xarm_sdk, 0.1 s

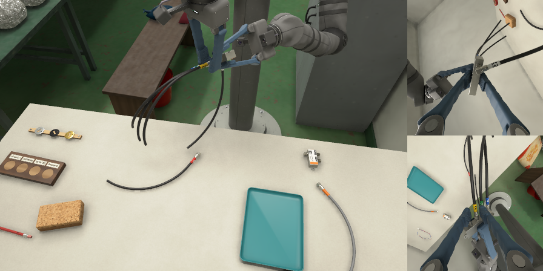R 668 -79 316, -5 4 -100, -65 -76 0, 21. L 634 -53 304, 75 -65 12, 48 42 -77, 16. Camera 1228 13 753, -61 -13 -78, -16 99 -4
right.set_servo_cartesian([667.7, -78.7, 315.9, 179.8, 3.5, -40.8])
right.set_gripper_position(144)
left.set_servo_cartesian([633.5, -53.1, 304.4, -81.0, 38.6, -124.9])
left.set_gripper_position(113)

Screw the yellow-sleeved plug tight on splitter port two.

right.set_servo_cartesian([667.3, -78.4, 314.4, 179.9, 3.5, -40.6])
left.set_servo_cartesian([633.3, -53.9, 306.6, -80.2, 38.3, -124.5])
left.set_gripper_position(2)
